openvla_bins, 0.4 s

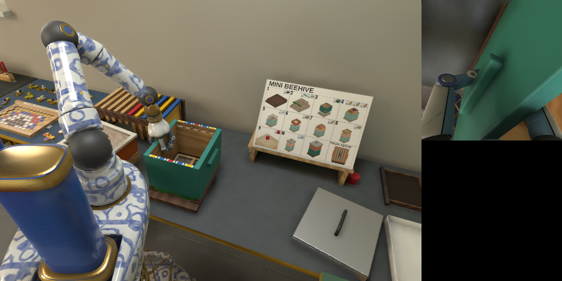R -191 39 1141, 17 81 57, 92 7 -38, 12, tips 0 -25 145, 5 7 140, -6 7 140. Base. Camera 884, 0 -78 -62

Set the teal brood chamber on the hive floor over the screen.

128 128 128 128 128 128 132 128 97 135 163 148 138 93 147 138 128 128 128
